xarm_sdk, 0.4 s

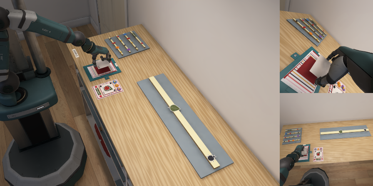R 51 494 69, 1 0 -100, 1 100 0, 47, tips 15 3 125, 15 87 125, 6 44 69. Base. Camera 1190 177 1063, -62 30 -73, 43 90 0
arm.set_servo_cartesian([50.9, 493.8, 68.9, 179.9, 0.3, 179.7])
arm.set_gripper_position(416)
arm.move_thumb(15.1, 3.4, 124.6)
arm.move_index(15.0, 87.2, 125.0)
arm.move_middle(6.2, 43.5, 68.8)
base.move(0.0, 0.0, 0.0)

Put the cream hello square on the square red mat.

arm.set_servo_cartesian([51.2, 493.6, 69.0, 179.9, 0.4, 179.6])
arm.set_gripper_position(283)
arm.move_thumb(15.2, 7.9, 125.0)
arm.move_index(15.0, 82.7, 125.3)
arm.move_middle(6.2, 43.5, 68.7)
base.move(-29.3, 0.0, 0.0)
